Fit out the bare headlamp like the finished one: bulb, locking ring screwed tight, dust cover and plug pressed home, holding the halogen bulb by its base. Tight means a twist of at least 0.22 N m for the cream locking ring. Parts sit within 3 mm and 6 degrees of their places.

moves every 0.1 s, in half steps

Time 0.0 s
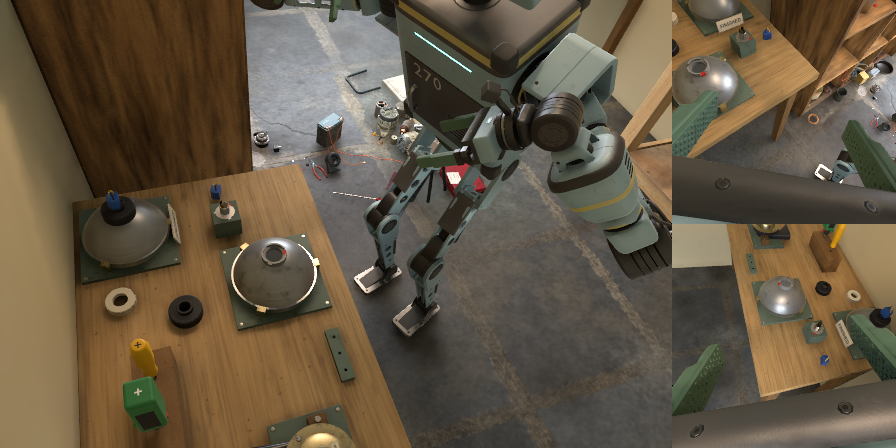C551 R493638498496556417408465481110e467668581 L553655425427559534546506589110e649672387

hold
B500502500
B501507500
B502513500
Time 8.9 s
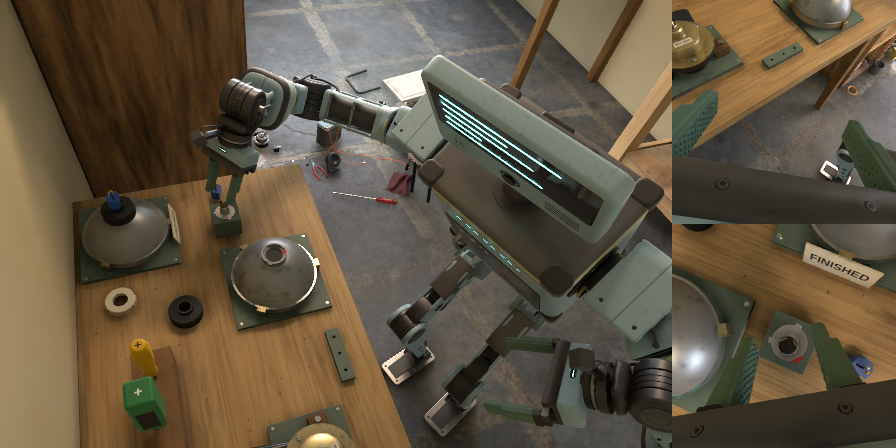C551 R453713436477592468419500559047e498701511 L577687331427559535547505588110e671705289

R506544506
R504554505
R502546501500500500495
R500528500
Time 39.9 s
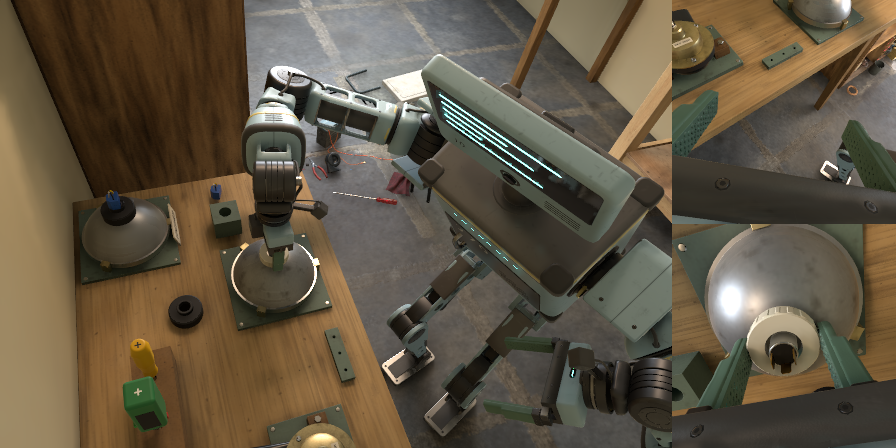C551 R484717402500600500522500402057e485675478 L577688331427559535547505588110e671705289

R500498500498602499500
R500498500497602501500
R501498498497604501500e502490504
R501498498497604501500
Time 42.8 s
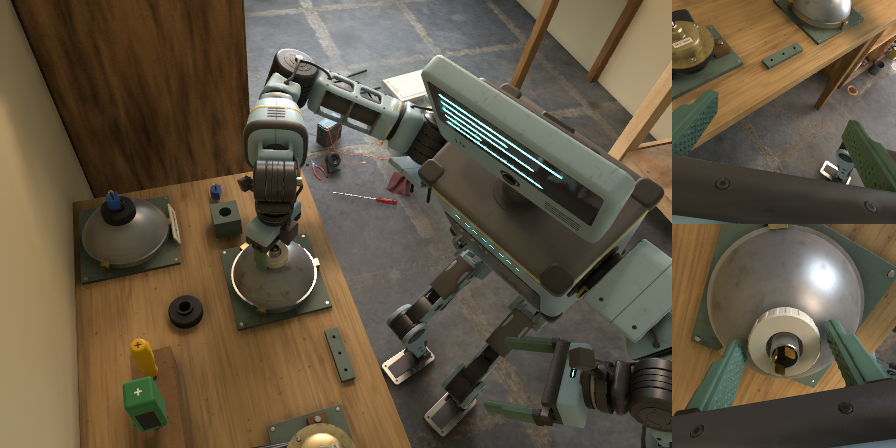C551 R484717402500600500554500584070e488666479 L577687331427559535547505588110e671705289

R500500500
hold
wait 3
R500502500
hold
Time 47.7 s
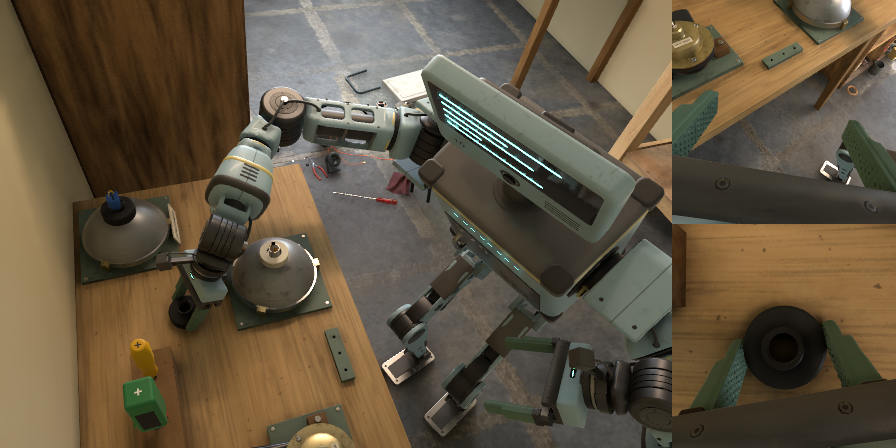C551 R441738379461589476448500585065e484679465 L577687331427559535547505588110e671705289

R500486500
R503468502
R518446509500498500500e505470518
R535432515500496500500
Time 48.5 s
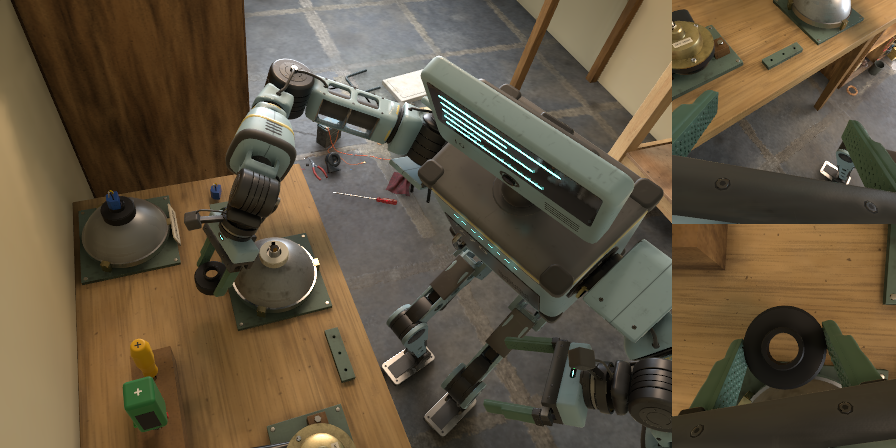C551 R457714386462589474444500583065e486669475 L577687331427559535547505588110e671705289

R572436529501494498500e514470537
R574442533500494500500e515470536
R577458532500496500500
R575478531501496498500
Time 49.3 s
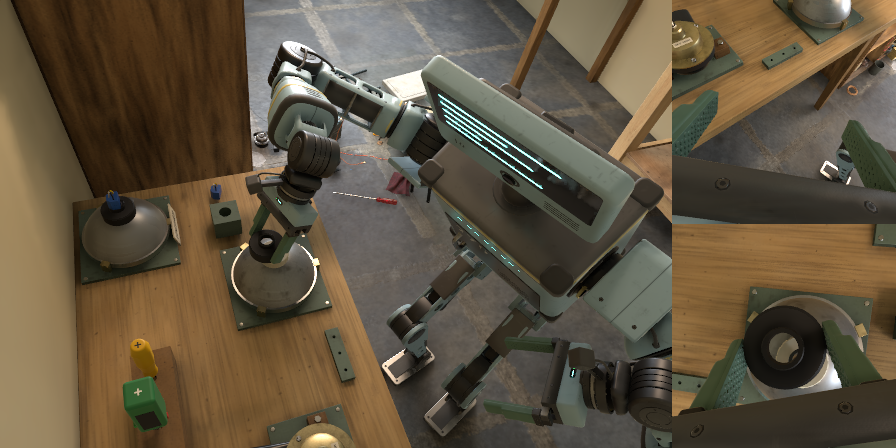C551 R480702396464589473439500580065e489665486 L577687331427559535547505588110e671705289

hold
hold
R507502514
R516506527
R516528527
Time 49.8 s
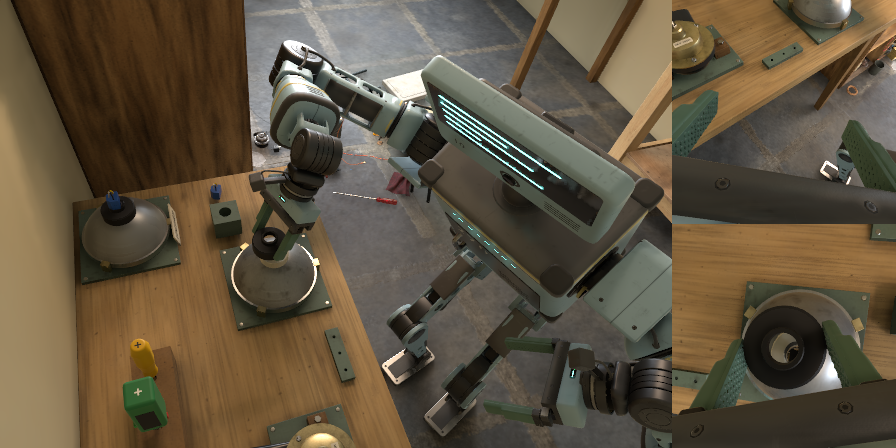C551 R482703399464589473440500580065e490666489 L577687331427559535547505588110e671705289

R511552519
R506554509
R502542501
R500530500
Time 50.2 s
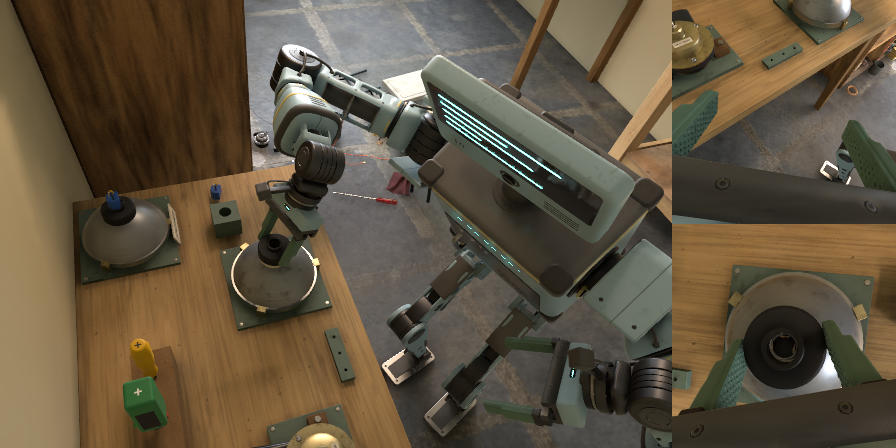C551 R483713402463589473440500580065e490671492 L577687331427559535547505588110e671705289

R500522500
R500510500498498499500
hold
hold
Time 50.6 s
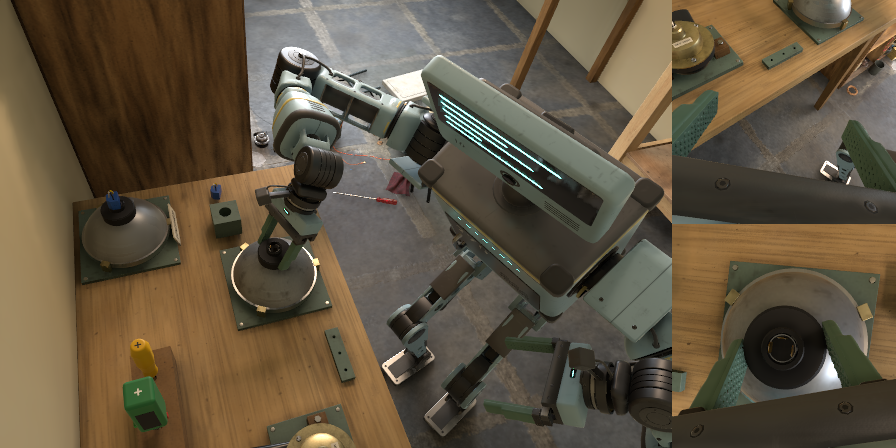C551 R483716402464589472439501579065e489673492 L577687331427559535547505588110e671705289

R500508500
R500514500
R500520500501500498500
R500526500
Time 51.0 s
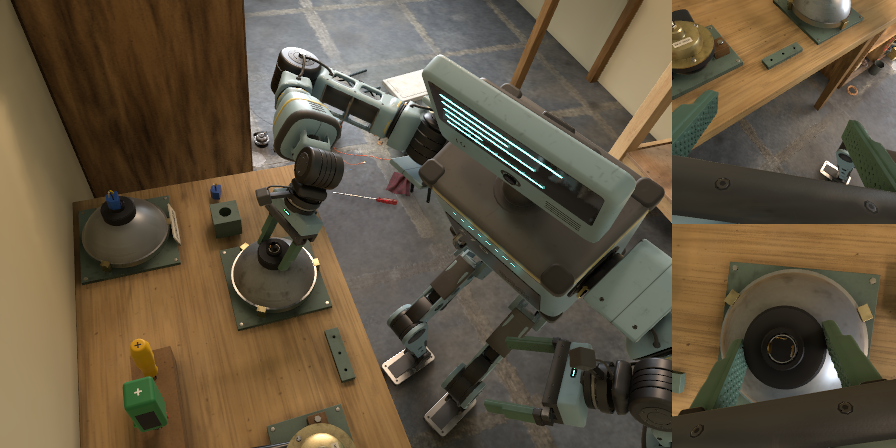C551 R483716402463589471439500579065e489673492 L577687331427559535547505588110e671705289

R500532500502500497500e499504494
R500536500503500495500e499502494
hold
R500538500
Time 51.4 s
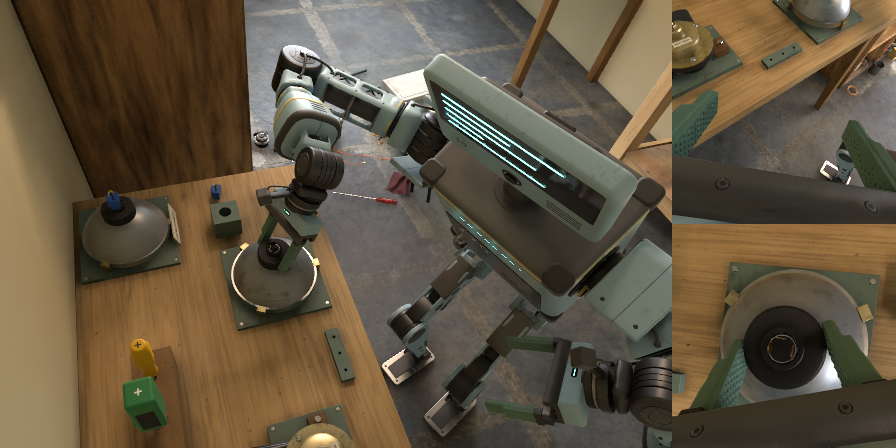C551 R483716402463588471439500579065e490672493 L577687332427559535547505588110e671705289

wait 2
R500528500
R500518500503500495500
R502508501502500497500
R502500501
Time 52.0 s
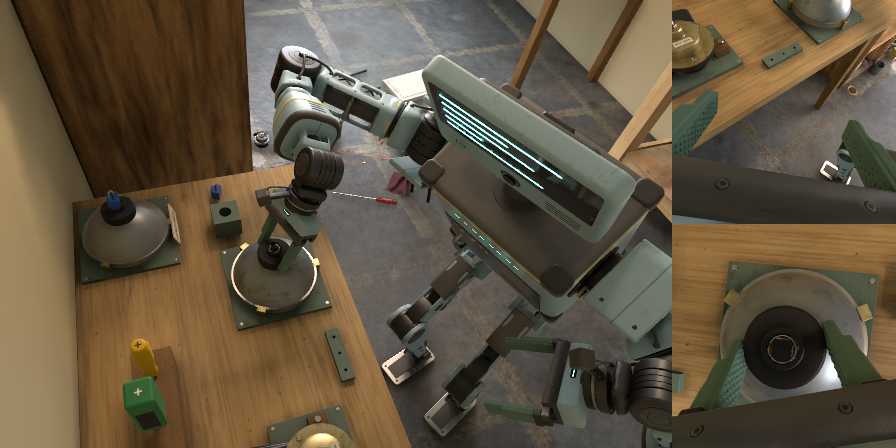C551 R483716402463589472439500579065e490672492 L577687331427559535547505588110e671705289

R502498501
hold
hold
R502498501501500498516
hold
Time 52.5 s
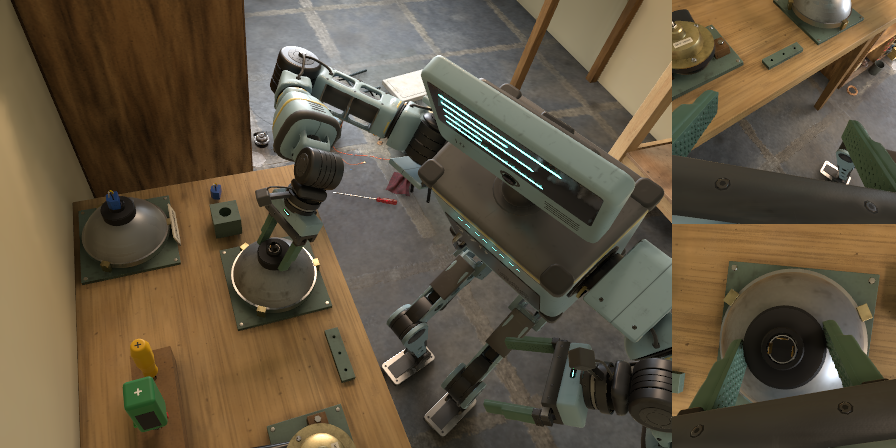C551 R483716402464589472439500579073e489672492 L577687331427559535547505588110e671705289

hold
hold
hold
hold
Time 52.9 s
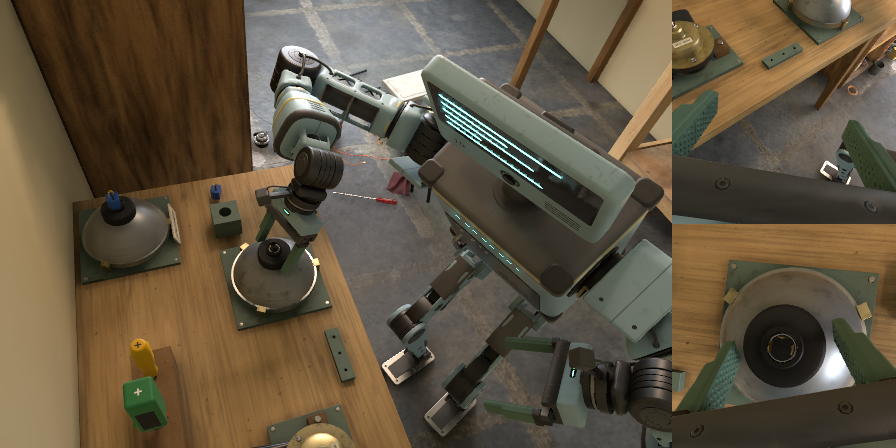C551 R483716402464589473439500579081e489672492 L577687331427559535547505588110e671705289

R500486500
R499468502500502500466
R491446513500504500500
R482432529500508500500
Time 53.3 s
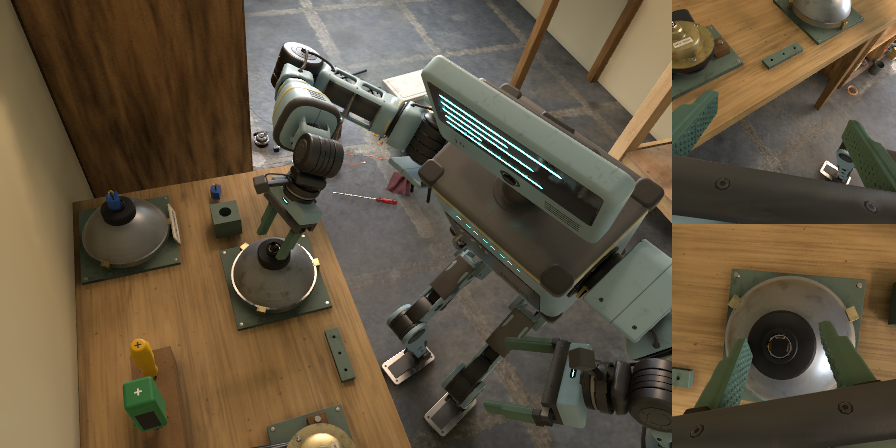C551 R482707404463589473441500581053e490670493 L577687331427559535547505588110e671705289

R467438552499516497500
R454456572500524496500
R446480584502528497500
R444502588502528497500
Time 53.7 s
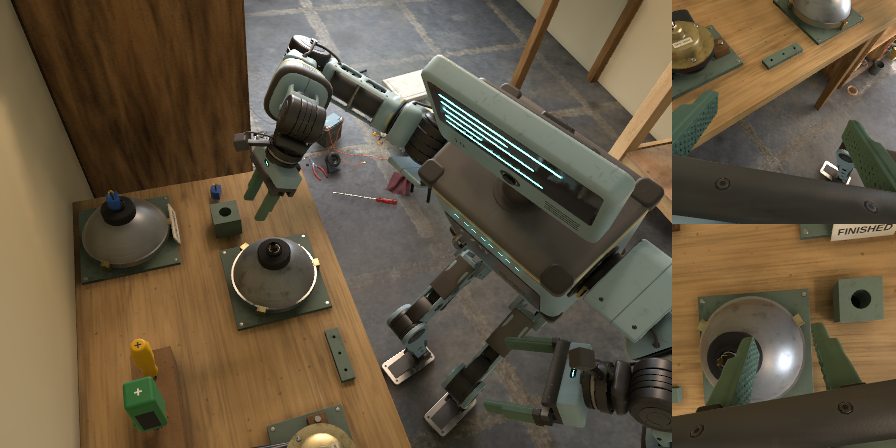C551 R472699420462590480456501590047e494671502 L577687331427559535547505588110e671705289

R442522587502528497500
R444532583501528498500
R447540583500526500500
R448546581502526501500
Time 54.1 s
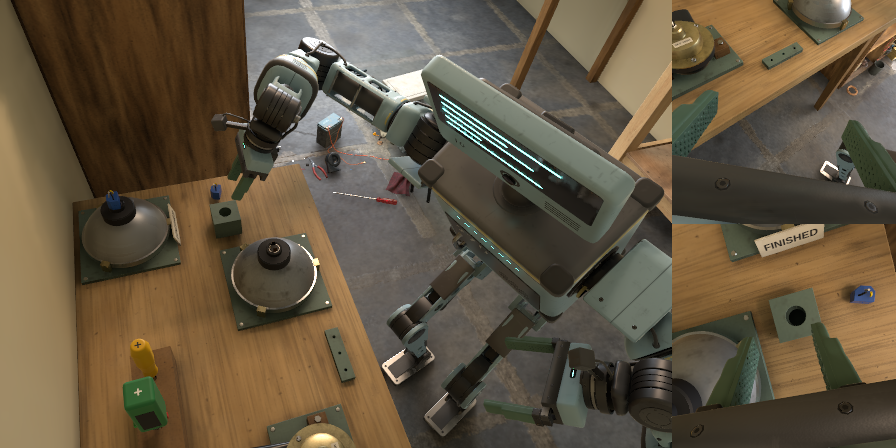C551 R461706436460591488473501596047e499679514 L577687331427559535547505588110e671705289

R449548579502526501500
R450548578500526500500
R453546574500524500500
R457542567502522501500
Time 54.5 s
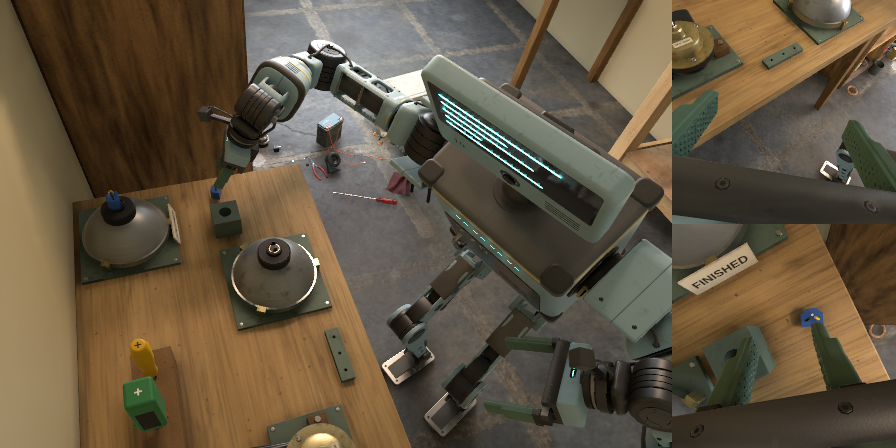C551 R449717455459591497494500600047e505685522 L577687331427559535547505588110e671705289

R468532551501516503500
R480520532501510503500
R491510513
R498502503500502500500
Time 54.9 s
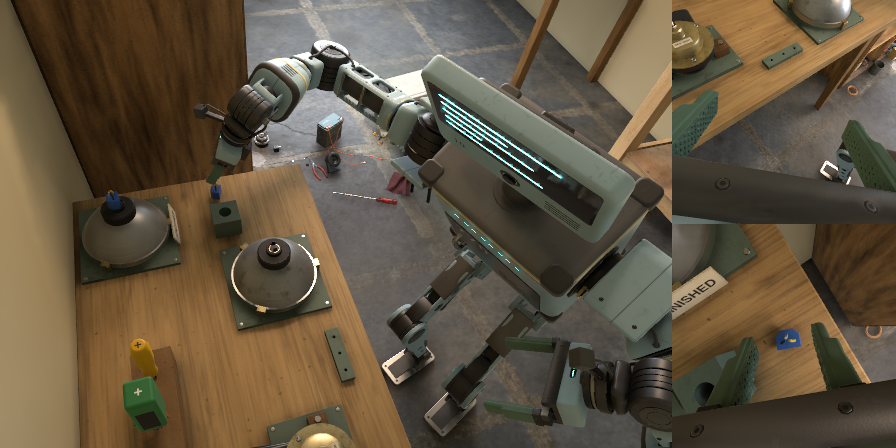C551 R445721461458591500501500600047e508687524 L577687331427559535547505588110e671705289

hold
hold
R499512497
R499528497
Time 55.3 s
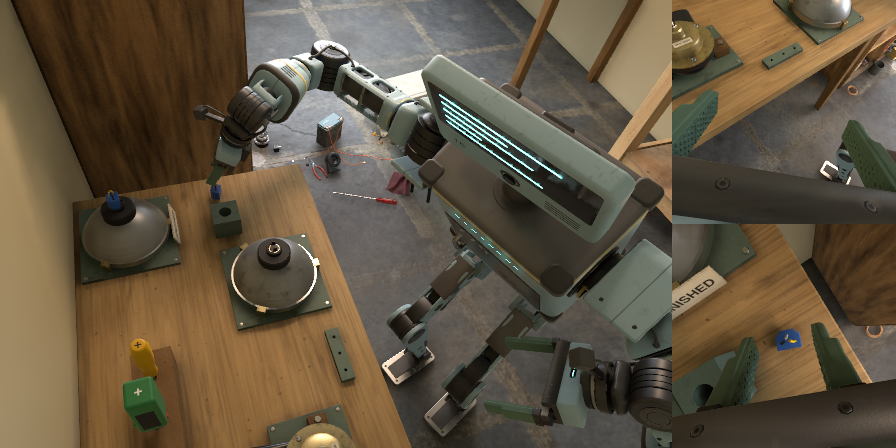C551 R445723461458591500501500600047e508687524 L577687331427559535547505588110e671705289

R501546498
R503560499500502500500
R503556499
R501542498
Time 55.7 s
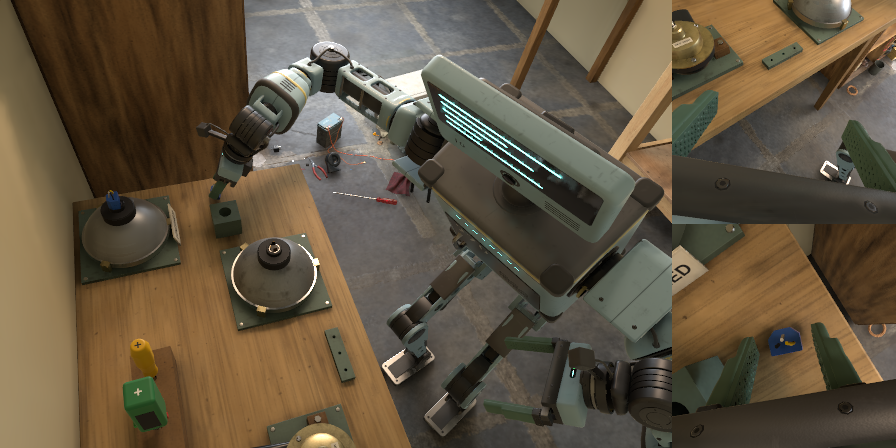C551 R445735461458591501503500600047e508688525 L577687331427559535547505588110e671705289

R501526498
R501516498
R500508500
hold
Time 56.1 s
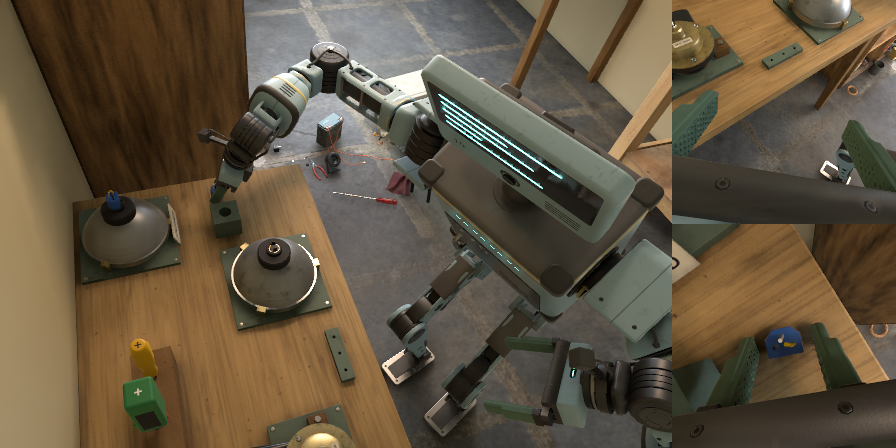C551 R445738461458591501502500600047e508689525 L577687331427559535547505588110e671705289

hold
R500500500500500500460
R500500500500500500460
R500500500500500500460
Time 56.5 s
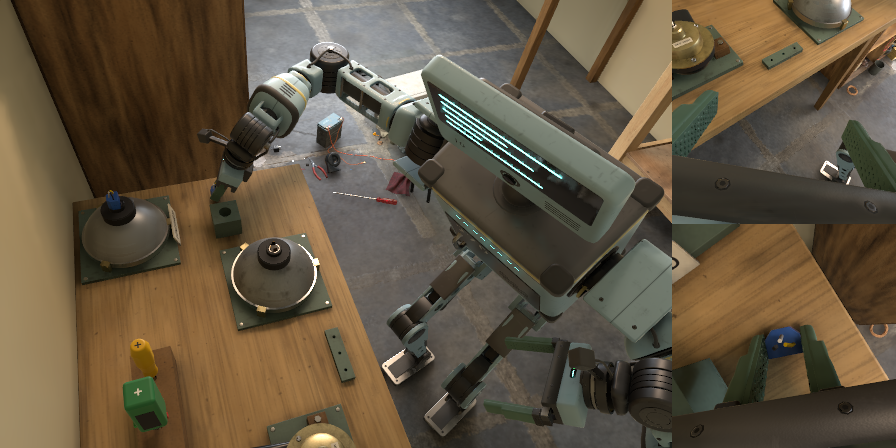C551 R445738461458591501502500600027e509689525 L577687331427559535547505588110e671705289

R500500500500500500471
hold
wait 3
R500486500
R502468497
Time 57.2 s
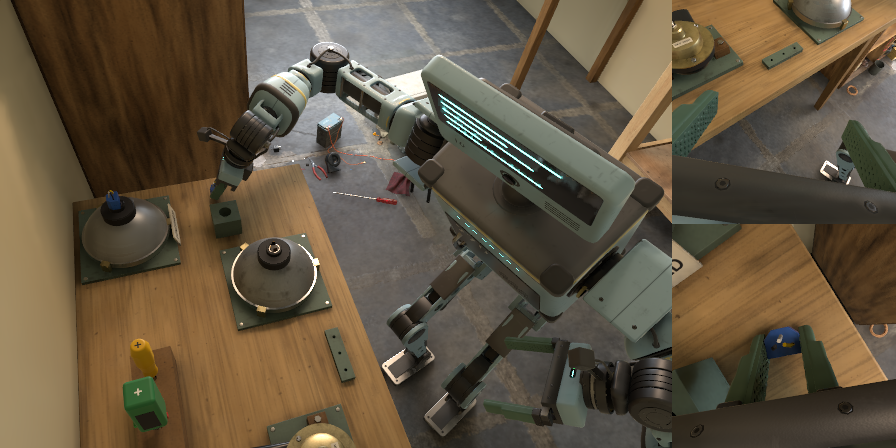C551 R445736461458591501503500600027e509689525 L577687331427559535547505588110e671705289

R510446485500496500500
R520430468500492500500
R532424454501490498500
R537426443501490498500e475474472 Le500500500
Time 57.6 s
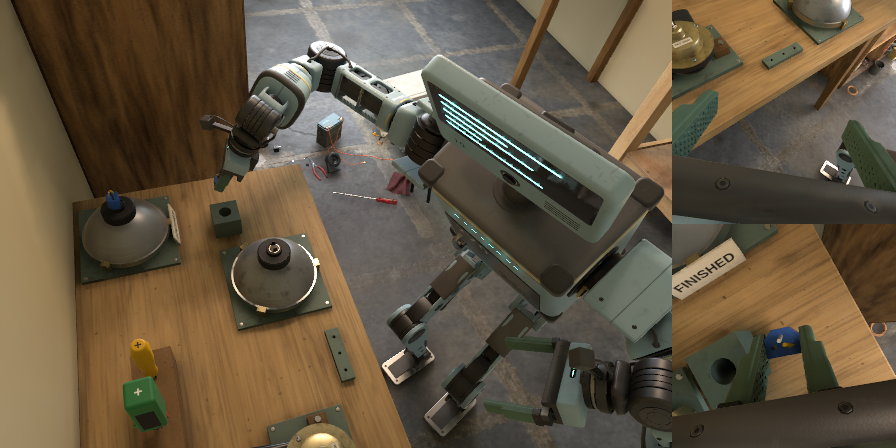C551 R451721453458591498496500600027e506686522 L577687331427559535547505588110e671705289

R542434434500488500500
R545442429500486500500
R551456424501486498500
R552466419498486499500
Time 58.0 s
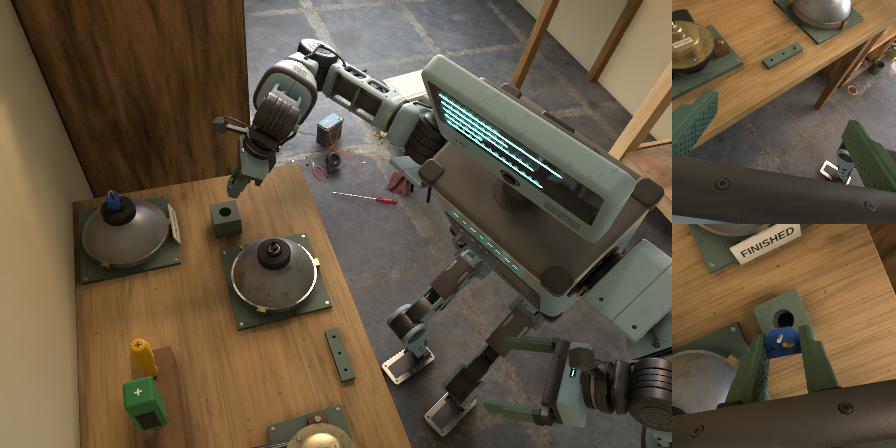C551 R461709436458591494486500599027e499680514 L577687331427559535547505588110e671705289

R554474416498486499500
R557480415500486500500e471460438
R556484412500486500500
R555486414500488500500
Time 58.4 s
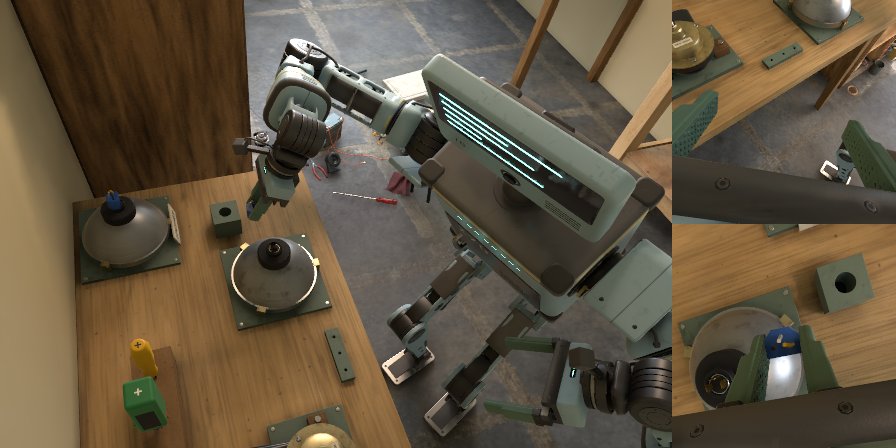C551 R474704418459591490476500597027e493672500 L577687331427559535547505588110e671705289

R552488419500488500500
R549490427498488499500
R537492445498490499500
R523494465e496482469
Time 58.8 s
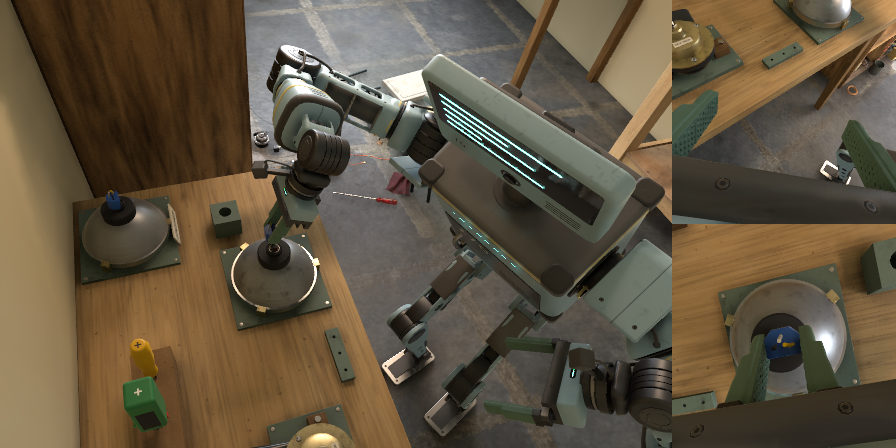C551 R483702404460591487468500595027e489667485 L577687331427559535547505588110e671705289

R511498483500498500500
hold
hold
hold
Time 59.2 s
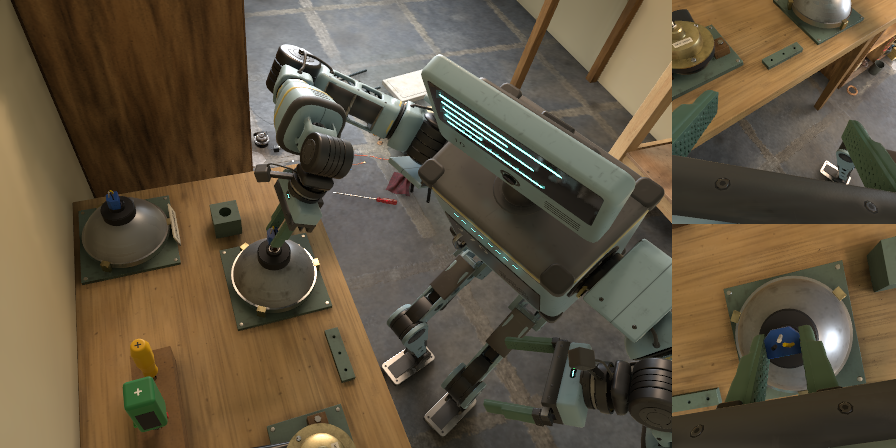C551 R484702402460591486468500595027e489665483 L577687331427559535547505588110e671705289

R497510501
R497520501
R497522501
R500518500
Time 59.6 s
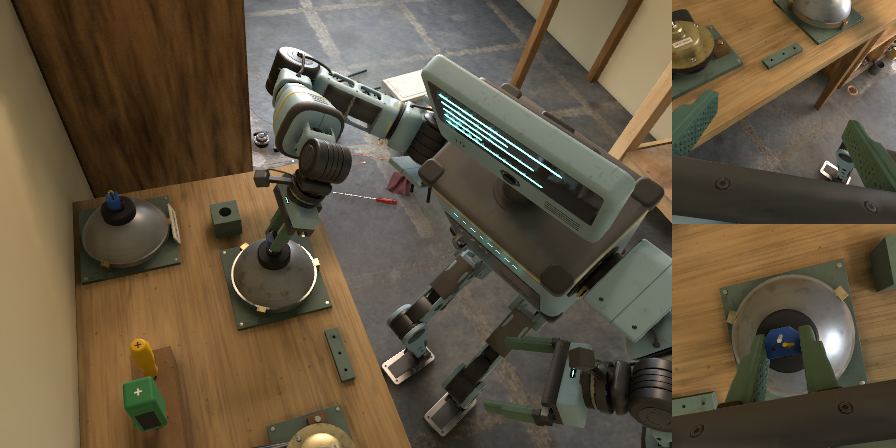C551 R483706402460591487468500595027e488667484 L577687331427559535547505588110e671705289

R500510500
hold
hold
R499510502
R499516502
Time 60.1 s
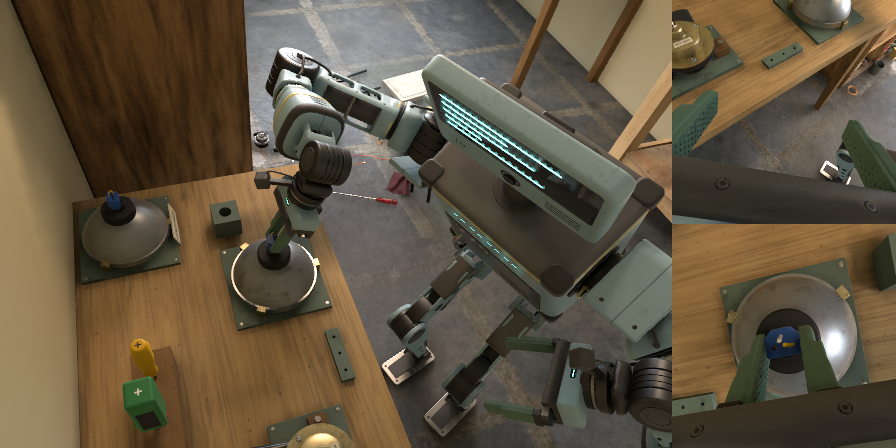C551 R484707402460591486468500595027e488668484 L577687331427559535547505588110e671705289

R499522502501500498500
R499530502502500497500
R497534501503500495500
R497536501504500493500
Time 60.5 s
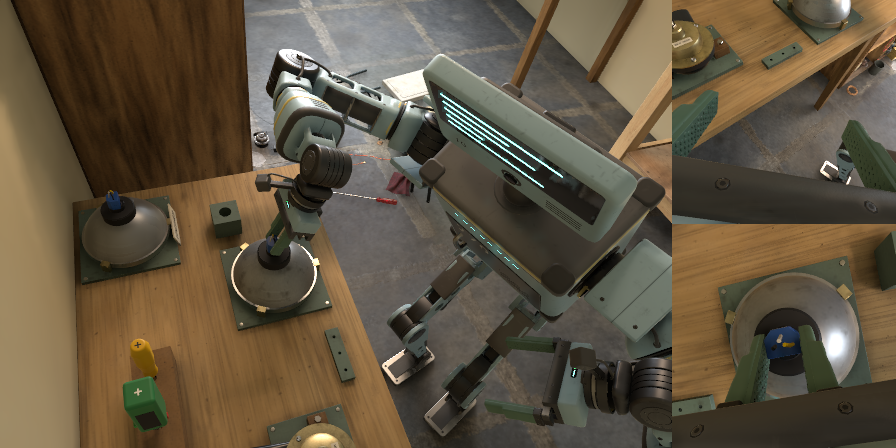C551 R484708402459590486468500595027e488669484 L577687331427559535547505588110e671705289

R497534501
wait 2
R497524501500500496500
R499516502502500497500
R499506502501500498500
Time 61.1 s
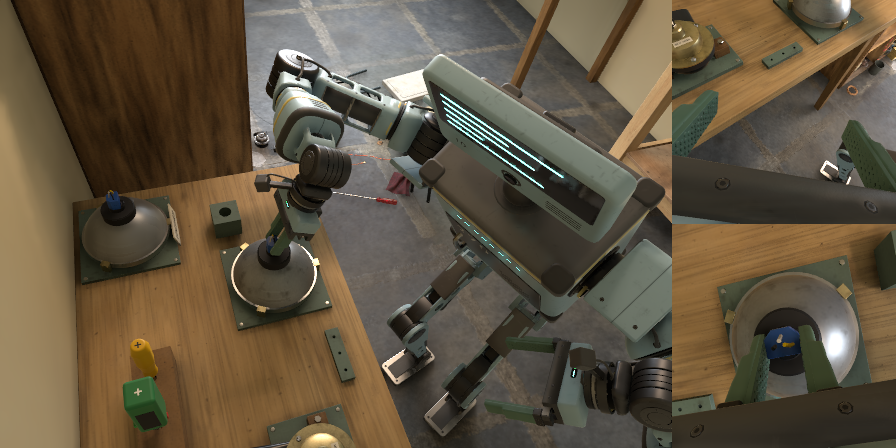C551 R484708402460591486468500595027e488669484 L577687331427559535547505588110e671705289

R499498502500500500500
R499496502
hold
hold
R499496502500500500516
